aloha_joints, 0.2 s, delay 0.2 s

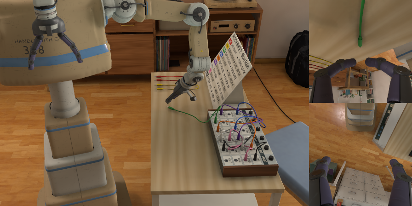R joints 142 -12 -95 79 -84 52 92, 284 11 1239, 0 0 -100, 0 100 0, 126, tips 0 -74 146, 0 74 147. L joints 32 85 -104 92 -45 14 -145, -32 499 795, -46 -31 -83, 56 -83 0, 16, tips 0 17 130, 0 -16 130. Torso joints 579. Base. Camera 1285 45 1732, -79 22 -57, 28 96 -2
[0.563, 1.488, -1.809, 1.600, -0.790, 0.252, -2.524, 0.13, 0.000, 0.017, 0.130, 0.000, -0.016, 0.130, 2.474, -0.209, -1.657, 1.380, -1.462, 0.912, 1.602, 1.00, 0.000, -0.074, 0.146, 0.000, 0.074, 0.147, 0.579, 0.000, 0.000, 0.000]

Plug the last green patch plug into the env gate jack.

[0.576, 1.375, -1.850, 1.449, -0.814, 0.328, -2.559, 0.14, 0.000, 0.018, 0.130, 0.000, -0.017, 0.131, 2.474, -0.210, -1.658, 1.379, -1.462, 0.913, 1.601, 1.00, 0.000, -0.074, 0.146, 0.000, 0.074, 0.147, 0.579, 0.000, 0.000, 0.000]
